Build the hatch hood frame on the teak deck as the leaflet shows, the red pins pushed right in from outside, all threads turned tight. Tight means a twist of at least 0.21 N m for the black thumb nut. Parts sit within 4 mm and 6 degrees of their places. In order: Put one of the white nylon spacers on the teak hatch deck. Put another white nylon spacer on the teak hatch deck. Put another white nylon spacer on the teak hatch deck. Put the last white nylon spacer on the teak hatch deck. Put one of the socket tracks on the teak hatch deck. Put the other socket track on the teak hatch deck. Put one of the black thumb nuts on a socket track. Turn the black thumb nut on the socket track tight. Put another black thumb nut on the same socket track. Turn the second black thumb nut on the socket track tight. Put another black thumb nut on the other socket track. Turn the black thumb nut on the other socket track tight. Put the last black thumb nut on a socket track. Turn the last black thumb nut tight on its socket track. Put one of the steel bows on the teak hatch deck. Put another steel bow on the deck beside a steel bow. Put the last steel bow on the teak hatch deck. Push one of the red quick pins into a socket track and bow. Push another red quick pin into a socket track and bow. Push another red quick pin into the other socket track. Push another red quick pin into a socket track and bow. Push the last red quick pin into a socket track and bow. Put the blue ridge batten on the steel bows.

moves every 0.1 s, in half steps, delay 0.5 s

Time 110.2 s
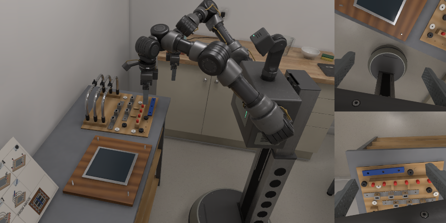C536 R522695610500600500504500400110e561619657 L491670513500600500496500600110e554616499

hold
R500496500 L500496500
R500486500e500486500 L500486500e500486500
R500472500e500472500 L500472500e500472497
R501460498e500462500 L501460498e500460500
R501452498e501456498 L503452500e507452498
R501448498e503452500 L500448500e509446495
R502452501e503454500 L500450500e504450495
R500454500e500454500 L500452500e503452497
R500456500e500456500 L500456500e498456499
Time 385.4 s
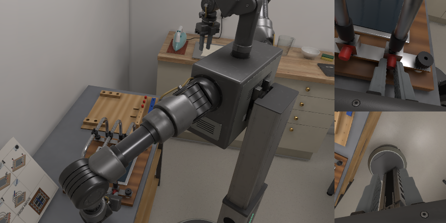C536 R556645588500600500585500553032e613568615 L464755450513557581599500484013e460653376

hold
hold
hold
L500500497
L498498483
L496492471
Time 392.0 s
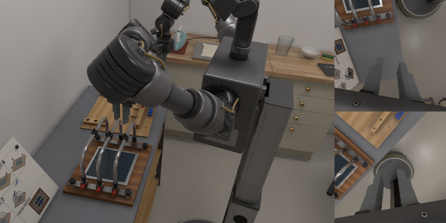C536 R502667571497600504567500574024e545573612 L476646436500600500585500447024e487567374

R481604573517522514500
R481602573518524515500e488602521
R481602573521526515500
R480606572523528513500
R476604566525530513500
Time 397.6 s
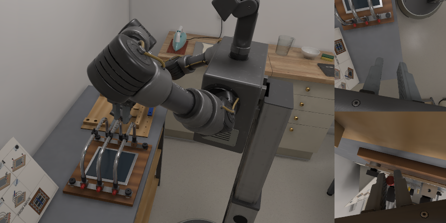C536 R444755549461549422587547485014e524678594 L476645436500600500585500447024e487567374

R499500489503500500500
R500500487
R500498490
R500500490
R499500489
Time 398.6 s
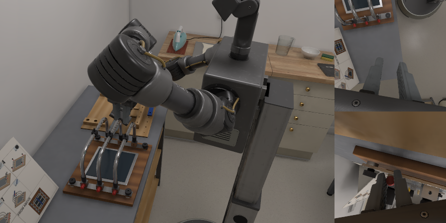C536 R444755546460550423587547486014e524677594 L477645436500600500585500447024e487567374

R498500490
R498500490
R499498489
R499498489
R499500489
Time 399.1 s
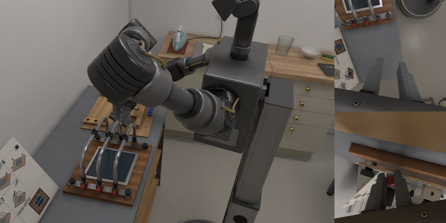C536 R443755543460550423587547486014e524678593 L477645436500600500585500447024e487567374

R499500492
R499500492
hold
R500500500500500500500
hold
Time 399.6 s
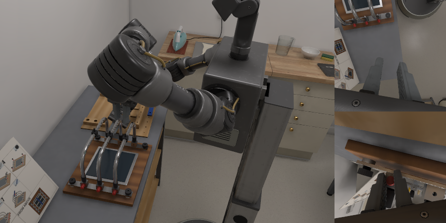C536 R443755540460550423587547486014e523678592 L477645436500600500585500447024e487567374

hold
hold
hold
hold
R500500497498498499500
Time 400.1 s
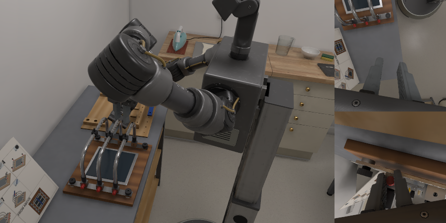C536 R443755540460550423587547485014e523678592 L477645436500600500585500447024e487567374

hold
hold
R500500497500500500512
hold
hold
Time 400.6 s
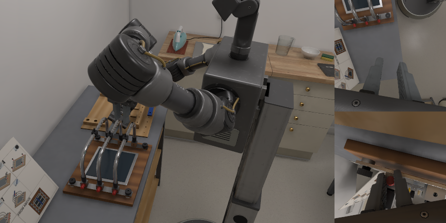C536 R443755540460550423587547486014e523678592 L477645436500600500585500447024e487567374

R500500497
R500500503
R503500518
R508498538503500500500
R517496561511500496500
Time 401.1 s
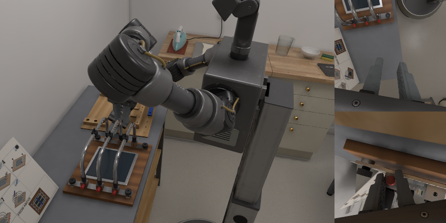C536 R443755539461550423588546486024e523678591 L477645436500600500585500447024e487567374

R526492576520500491500
R534488578531498487500
R541486576542496483500
R544484575548496483500
R544484575551494485500
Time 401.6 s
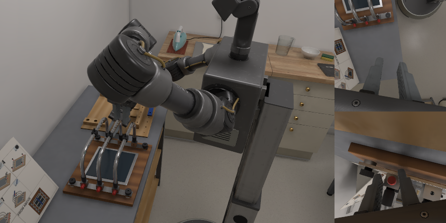C536 R444755544462552423588546487026e523678593 L476646436500600500585500447024e487567374

R544484578551492488500
R545486581552490491500
R544486588553490492500e496438520
R541486588554488495500
R541484591555486496500
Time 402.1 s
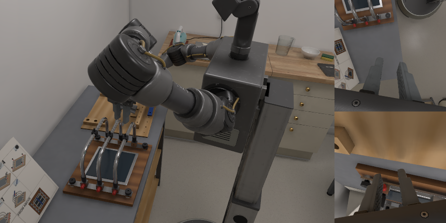C536 R454751565471579446593536503026e527663608 L477645436500600500585500447024e487567374

R543484590555486499500
R540482590554484503500
R538484592555484506500
R537484593553482508500e514482514
R537488587552480509500e514484514
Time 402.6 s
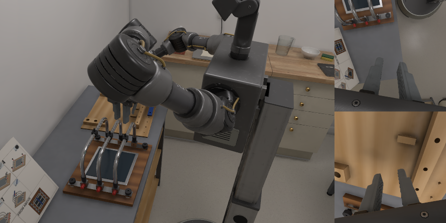C536 R467747590481598492594521528026e527645617 L477645436500600500585500447024e487567374

R531494575545482511500e524502518
R524500562538486511500e534526518
R518510544528490507500
R510518526516492506500
R504514511
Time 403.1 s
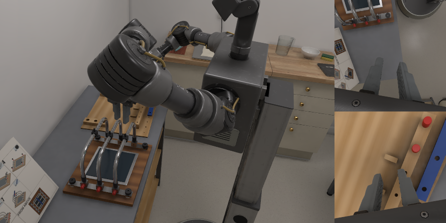C536 R476743612474591532587508548026e531639620 L477645436500600500585500447024e487567374

hold
hold
hold
R500514500e504516498
R500528500e508534494
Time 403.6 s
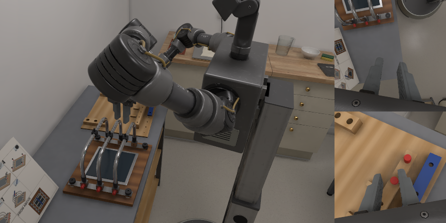C536 R482745625463578551581500558026e537643624 L477645436500600500585500447024e487567374

R502534501e505532494
R500530500500500500500e499524492
R500518500
hold
R501500498
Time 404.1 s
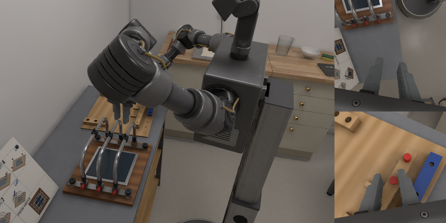C536 R482748625464578551581500558026e538647624 L477645436500600500585500447024e487567374

hold
hold
hold
R500496500
R500480500
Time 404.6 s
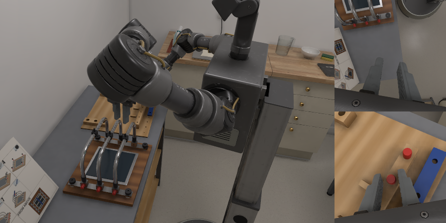C536 R481752625464578551581500558026e538650623 L476645436500600500585500447024e487567374

R500458497
R500432487498500499500
R499412476497500497500
R501398462494500495500e485440503
R498390452492500494500
R498396452492502494500e467428486
R499412457495502493500e458418478
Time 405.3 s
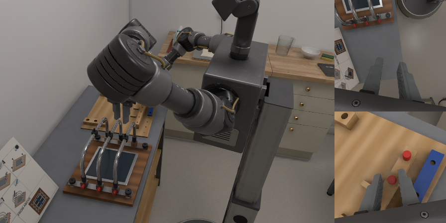C536 R482748625464578551581500558026e539647624 L476645436500600500585500447024e487567374

R501436470497502495500e465422476
R501456480e477448484
R502478491e491478492
R501494498498500499500e497490497
Re500498500
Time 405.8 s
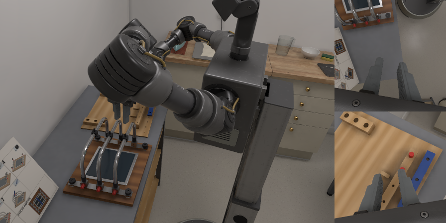C536 R481720613467583545581501558026e534627624 L477645436500600500585500447024e487567374

hold
hold
B498500507
B494500521
B489500537
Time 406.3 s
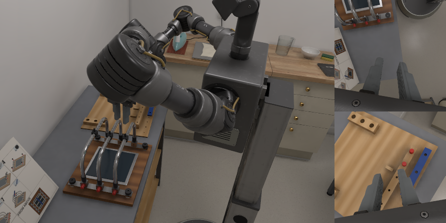C536 R482712610468584544582500558026e531620622 L477646436500600500585500447024e487567374

R501496496 L505498494 B485499549
B482499559
R502496494 L506500492 B480499567
B479499571
R500500500 B479499571
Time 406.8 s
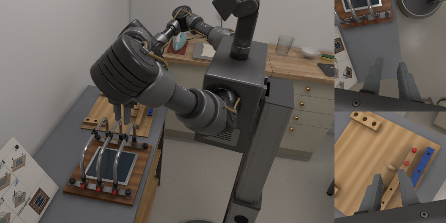C536 R479712607467584543580500560026e528620620 L478646434500600500586500449024e491567371

B480499569
B481499565
B483499557
B486499545
R500500503 B491499530
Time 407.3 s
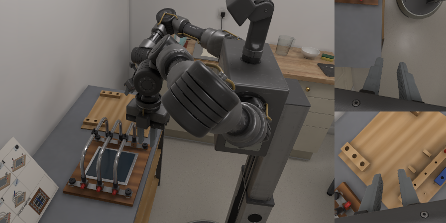C536 R462712577458584535564500577026e507620602 L501646408500600500596500470024e527567351

L495500503 B495500515
R496504507 L489500507
L492500506
hold
hold
